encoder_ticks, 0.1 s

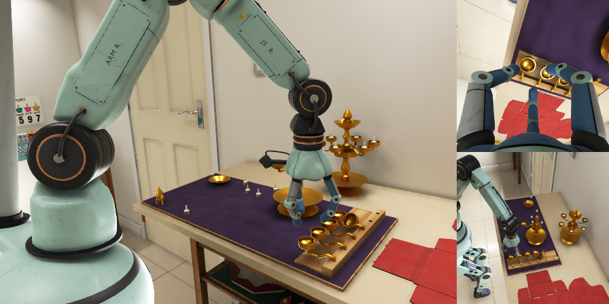R joints 47 20 114 11 40 -43, 282 -323 111, 0 0 -100, 98 -21 0, 50, tips 0 -33 147, 29 16 147, -29 17 146. Torso joints 245. Base. Camera -299 -571 418, 76 60 -25, 60 -79 -6
2587,2281,3342,2173,2505,1558,50,0,-33,147,29,16,147,-29,17,146,245,0,0,2048

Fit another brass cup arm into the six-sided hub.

2593,2307,3363,2178,2457,1469,50,0,-33,147,28,16,147,-29,17,146,245,0,0,2048
